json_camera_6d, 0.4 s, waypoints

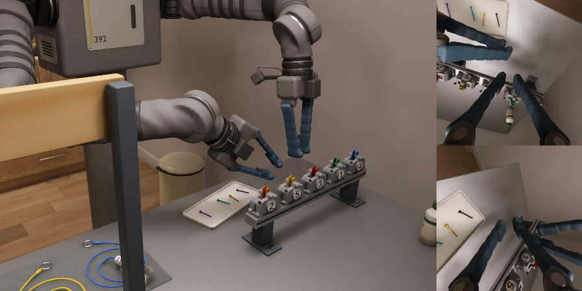R 119 50 905, 66 42 63, 56 -82 -5, 16. L 176 8 876, 7 96 27, 64 -25 72, 16. Camera 477, 3 -92 -39
{"right": {"position": [0.119, 0.050, 0.905], "rotation": [-0.496, -0.383, 0.779, 0.564, -0.825, -0.046], "gripper": 0.016}, "left": {"position": [0.176, 0.008, 0.876], "rotation": [-0.762, -0.121, 0.636, 0.644, -0.253, 0.722], "gripper": 0.016}}

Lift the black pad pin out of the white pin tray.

{"right": {"position": [0.047, 0.068, 0.914], "rotation": [-0.597, -0.445, 0.668, 0.583, -0.812, -0.020], "gripper": 0.016}, "left": {"position": [0.107, 0.058, 0.910], "rotation": [-0.888, -0.280, 0.366, 0.445, -0.316, 0.838], "gripper": 0.016}}
